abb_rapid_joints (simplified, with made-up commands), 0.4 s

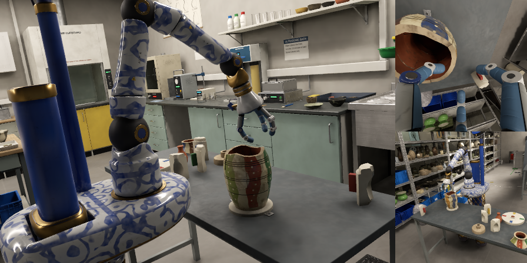R joints -16 10 -26 121 -6 34 24, 485 -86 247, 27 -17 -95, 84 -44 32, 66, tips 0 -43 144, 34 20 143, -35 20 143. Torso joints 575. Base. Camera -279 -873 499, 53 82 -20, 82 -56 -13
MoveAbsJ [-16.5,9.8,-25.5,120.6,-5.6,33.7,23.8], v10, fine, tool0;
g_MoveTo 66.0;
Set_thumb [0.0,-42.9,144.1];
Set_index [34.5,20.2,143.2];
Set_middle [-34.7,20.3,143.0];
Set_torso [575.4];
Set_base [0.0,0.0,0.0];

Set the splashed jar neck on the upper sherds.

MoveAbsJ [-16.6,22.6,-20.1,101.4,1.9,45.5,22.7], v300, fine, tool0;
g_MoveTo 117.5;
Set_thumb [0.0,-68.4,146.9];
Set_index [57.5,33.2,146.7];
Set_middle [-57.3,33.4,146.5];
Set_base [0.0,-0.1,0.0];
